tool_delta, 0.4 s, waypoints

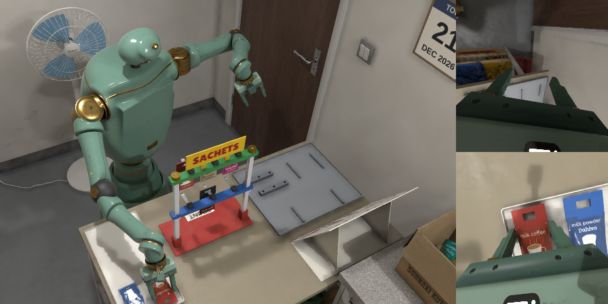R -123 1523 837, 18 93 -31, -86 0 -51, 66. L 207 1317 1680, 40 90 14, 85 -43 30, 77. Base. Camera 1543, 5 70 71, 100 -7 0

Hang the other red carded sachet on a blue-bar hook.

R510500475500500500497 L500500500 B500500500
